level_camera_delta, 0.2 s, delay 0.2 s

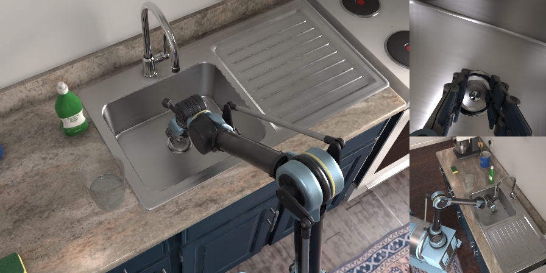R -54 1437 953, -19 94 29, 82 -1 57, 36. Camera 2229, 2 84 55, 100 -3 0

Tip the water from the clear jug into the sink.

R467423476503515501490
